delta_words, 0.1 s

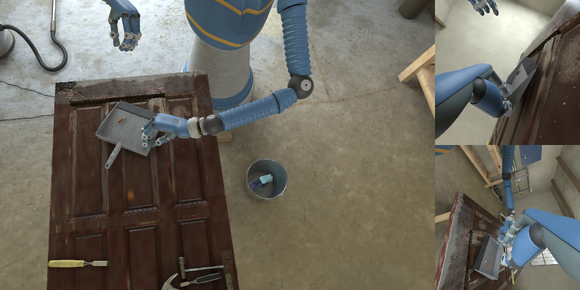R -334 1064 822, -16 76 -63, 89 -18 -43, 40, tips 27 42 198, 37 107 200, 8 108 200, -22 109 194. L -215 1277 456, -58 71 -39, 80 40 -45, 0, tips 27 -63 197, 38 -85 200, 7 -90 201, -22 -80 193. Camera 2160, 6 94 33, 100 -6 0

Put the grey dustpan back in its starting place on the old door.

R right 0 open 1t500500500i500500500m500499500r500500500 L left 10 down 1 near 22 ccw 9 tipleft 1t504467486i498518492m500513494r500502499
